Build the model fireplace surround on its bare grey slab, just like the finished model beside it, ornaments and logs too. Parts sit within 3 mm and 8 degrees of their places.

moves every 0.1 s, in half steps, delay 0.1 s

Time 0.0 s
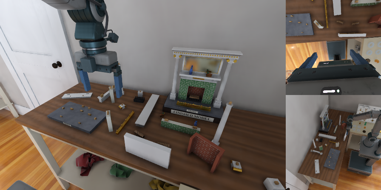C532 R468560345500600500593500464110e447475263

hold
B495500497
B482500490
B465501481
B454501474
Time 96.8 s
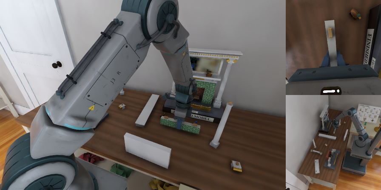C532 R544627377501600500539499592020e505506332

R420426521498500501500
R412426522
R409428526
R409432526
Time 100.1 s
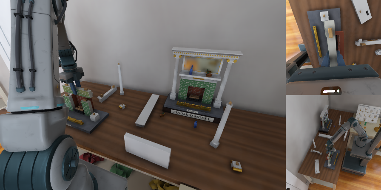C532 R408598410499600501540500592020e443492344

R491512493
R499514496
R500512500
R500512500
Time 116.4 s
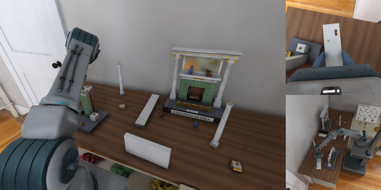C532 R387611450460591505509499600055e449526375

R540422443498518501500
R541422442498518501500
R541422442500518500500
R541424442500518500500
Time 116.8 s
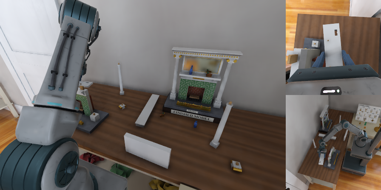C532 R395595439460591509522500597055e456507361

R541424442500518500500
R543436442497516499500
R542450444497514499500
R534474452498510501500
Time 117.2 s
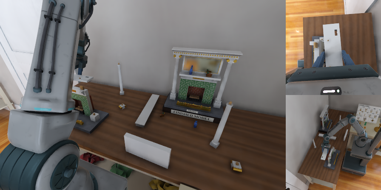C532 R404581427462591515535499594055e460492344

R526494464500506500500
R516504481
hold
hold
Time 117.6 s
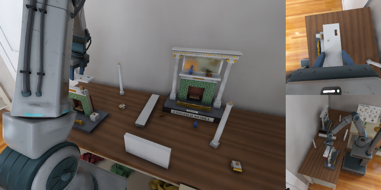C532 R410578419463591516540500592055e461487335

hold
R493500483
R484500465501502502500
R479502453
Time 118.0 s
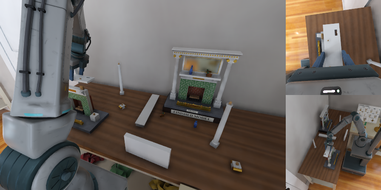C532 R409578417463591516539500592055e460487335

R479502453
R484504459
R486504465
R490508476
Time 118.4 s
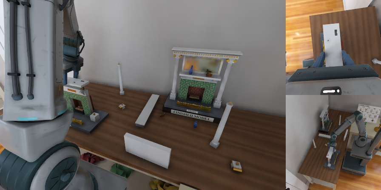C532 R405579408462591517540500592055e458483328

R496512489
R499514498
R500512500
R499512498
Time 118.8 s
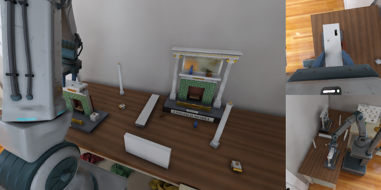C532 R404581406462591517540500592055e458483327

R500514500
R500516500
R500516500
R499514498
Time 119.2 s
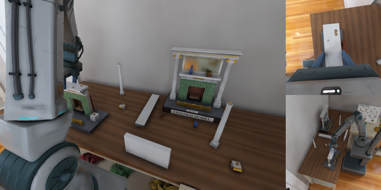C532 R404584406462591517540500592055e458483329

R500514500
hold
hold
R500502500
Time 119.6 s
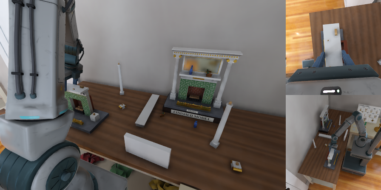C532 R404586406462591517540500592055e458484330

hold
R500502500500500500510
R500502500500500500509
hold
hold
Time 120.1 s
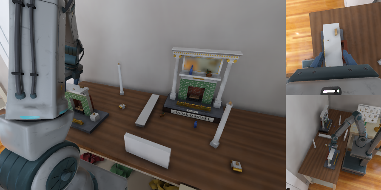C532 R404587406462591517540500592064e459484330

R500496500
R502480499
R506464500
R530460499
R558468500
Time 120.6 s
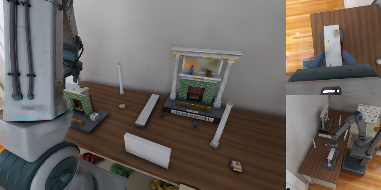C532 R405582406462591517540500592064e458483328

R588482499
R602492498
R609498497
R610500499498498501500
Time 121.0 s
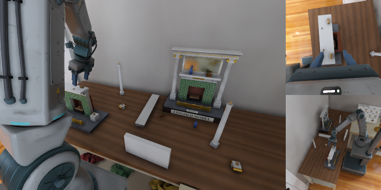C532 R423579406462591517540500592064e462481322

R611502498497492497500
R611502496497486493493
R611504496496480489500
R611508496497476486489
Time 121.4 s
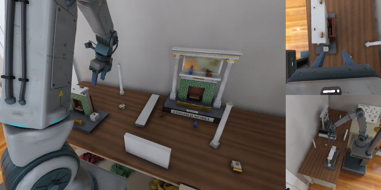C532 R446579405464592513534500594057e469482320

R613516496497476486500
R612522494497476486489
R608528495497476486500
R607536498497474486495
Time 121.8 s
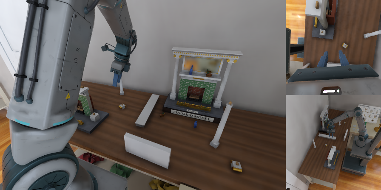C532 R468582404471596505517500599035e476485323

R604544497498474486500
R602550498500476485500
R596554498500476485500
R594560499500476485500e535532527
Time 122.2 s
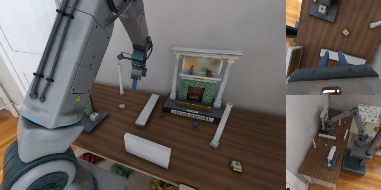C532 R490591404480598500499500600030e485491328

R592566498501476487500
R587570497501476487500
R585574498503476486500
R580576500503474486500
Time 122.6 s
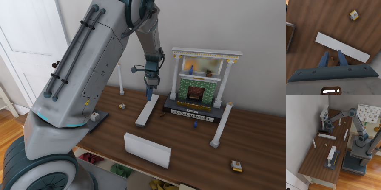C532 R508605404490599498482500598030e494498333

R573574499503476486500
R565570500504480488500
R549556500503486492500
R534540499502492495500
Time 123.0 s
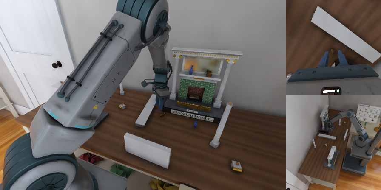C532 R523620404499600499467500594030e502506338

R517520500
hold
hold
hold
R500500500
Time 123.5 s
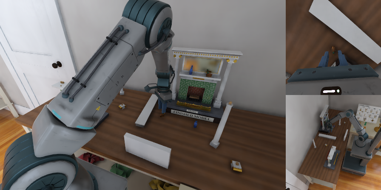C532 R526624404500600500465500594030e504510339

R500502500
R500516500501500502500
R501530502501502504500
R503538501
R502538499
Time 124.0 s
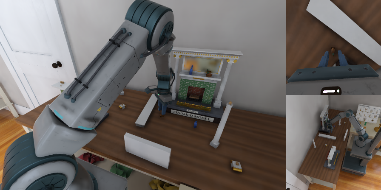C532 R526628404499600500465499594030e505512340

R500532500
R498526501
R500514500
hold
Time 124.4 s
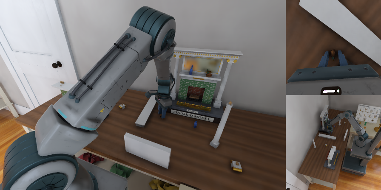C532 R526634404499600501466499594030e507515342

hold
R500498500500500500469
hold
hold
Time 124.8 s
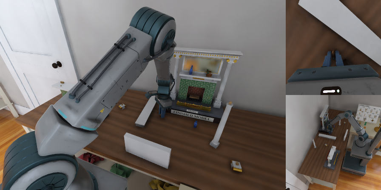C532 R526634404499600501465499594013e507516342

R500500500
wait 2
R497484499499504498500
R495470498499512498500
R487464494499524498500
R478470489500532500500
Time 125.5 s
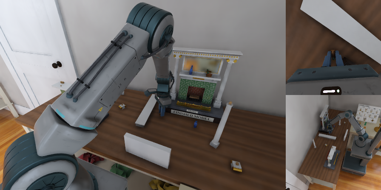C532 R526630404500600500471500596013e506513342

R471474488498536501500
R467476487498538501500
R466478486500540500500
R464480484500540500500
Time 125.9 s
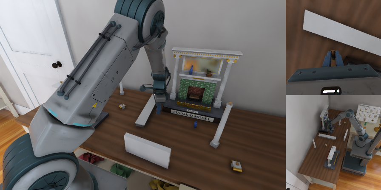C532 R520625401499600500496500600013e500507341

R464480484500540500500
R464482486500540500500
R464482486500540500500
R465482484500540500500
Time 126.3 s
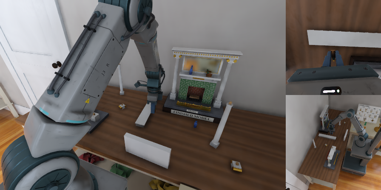C532 R512621398500600500525500597013e493501339

R464482484500540500500
R464482484500540500500
R464482484500538500500
R464482484498538501500
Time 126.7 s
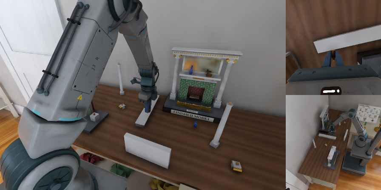C532 R505618395500600501551500586013e486496338

R464482486498540501500
R464482486500540500500
R464482486500540500500
R464480486500540500500
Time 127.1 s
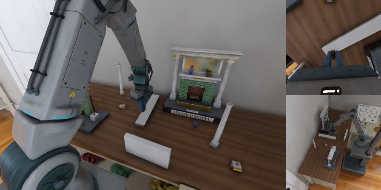C532 R497614392500600500573500568013e478492335

R463482489500540500500
R463482489500538500500
R463482489500538500500
R463480489500540500500
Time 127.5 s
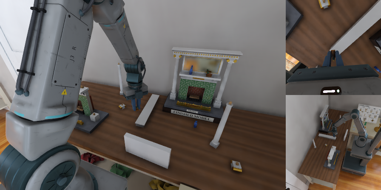C532 R490610390500600500589500545013e471488333

R462480492500540500500
R462482492500540500500
R463482493500540500500
R463482493500540500500
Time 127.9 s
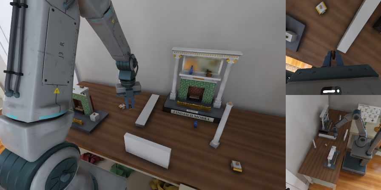C532 R482606388500600501598500518013e465485329

R464480495500540500500
R462480496500540500500
R462480498500540500500
R462480498500538500500
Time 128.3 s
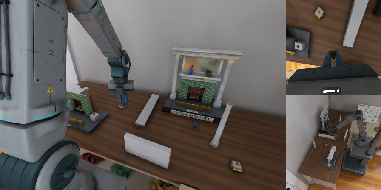C532 R475602387500600501599500489013e459483326

R463480500500538500500
R463480500500540500500
R461482500501540502500
R462480502501540502500
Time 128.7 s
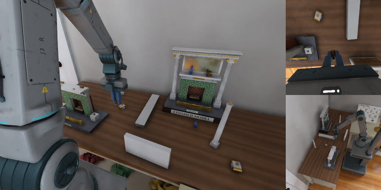C532 R467598386501600500593500462013e455481322

R463480504500540500500
R463480504500540500500
R462482507500540500500
R462480507500540500500
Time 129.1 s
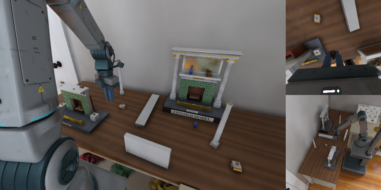C532 R459594387500600500578500438013e452480320

R463480509500540500500
R464480508500540500500
R464482508500540500500
R463480510500540500500
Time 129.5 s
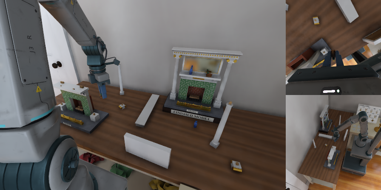C532 R451590389501600500557500418013e449479318

R464480512501540502500
R463480510501540502500
R465480510500540500500
R463480510500540500500
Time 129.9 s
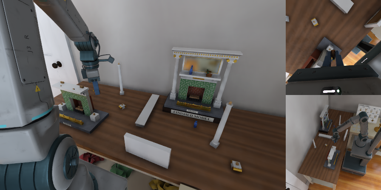C532 R444586391500600500532500405013e447479317

R463482510500540500500
R463482510500540500500
R463484510500538500500
R463484510500538500500
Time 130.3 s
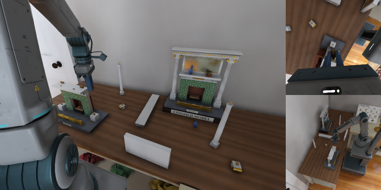C532 R436582393501600500504500400013e445479318

R463486509500540500500
R461486509500540500500
R460490508500538500500
R459494506500534500500
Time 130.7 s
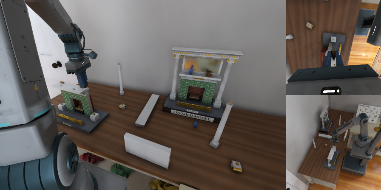C532 R428580395501600499476500403013e443480318

R458500504502526499500
R461506500502516499500
R474506500
R491502499501502502500
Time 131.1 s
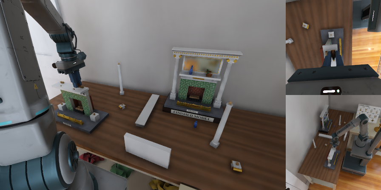C532 R420580395501600500461500408013e440480320

hold
hold
R488502507498500501500
R473504513
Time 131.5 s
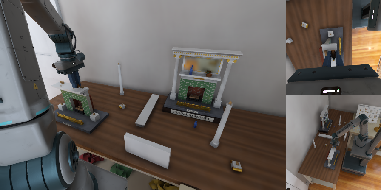C532 R420580395500600500460500408013e440480320

R467508515
R470508512500502500500
R483510507
R493514503
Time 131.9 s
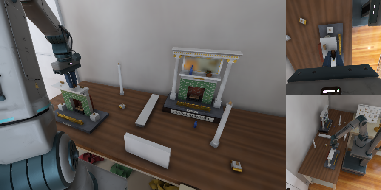C532 R414581398500600499460499409013e437482324

R498514501
R500510500
R500508500
R500508500
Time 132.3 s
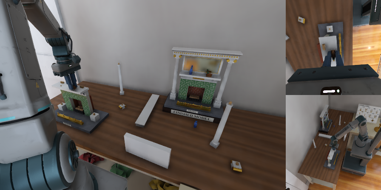C532 R413584398500600499460499409013e436483325

hold
hold
hold
R502500499500500500510
R500500500500500500508
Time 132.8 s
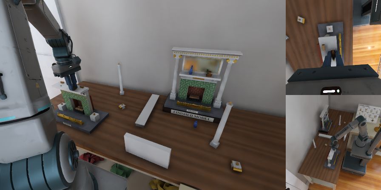C532 R413585398500600499459499409013e436483326

hold
hold
R502496499
R502480499
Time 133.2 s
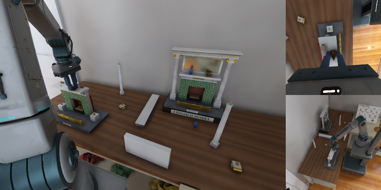C532 R413585398500600499459499409021e436483326

R503462497
R513456490
R529464480501500502500
R554488463501500504500
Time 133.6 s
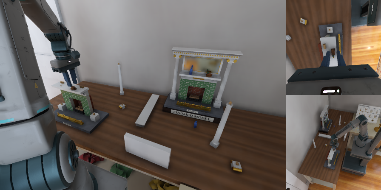C532 R415578397500600499460499409021e438481322

R573510451502500506500
R585524442502500506500
R589528438502500506500
R591528437502502506500
